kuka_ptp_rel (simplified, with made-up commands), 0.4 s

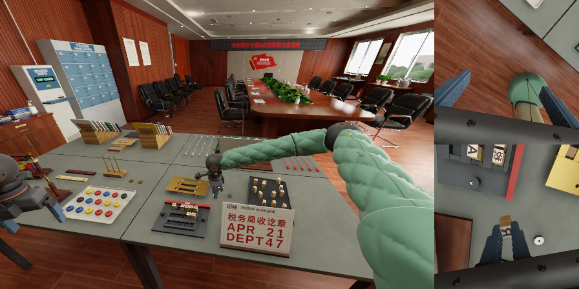R joints 92 45 -111 112 -97 71 -23, 699 -177 122, 0 0 -100, 100 1 0, 15. L joints 103 79 -104 125 -89 87 -134, 594 432 293, 0 0 -100, 0 -100 0, 110. Torso joints 755. Camera 150 -24 741, 84 -25 -48, -28 -96 0

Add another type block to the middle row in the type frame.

R: PTP_REL {A1 -1.59, A2 -9.26, A3 1.90, A4 -1.83, A5 -0.16, A6 1.18, A7 22.19}
R: GRIP(0.1)
L: PTP_REL {A1 -0.01, A2 -0.03, A3 -0.01, A4 0.09, A5 -0.05, A6 -0.01, A7 0.12}
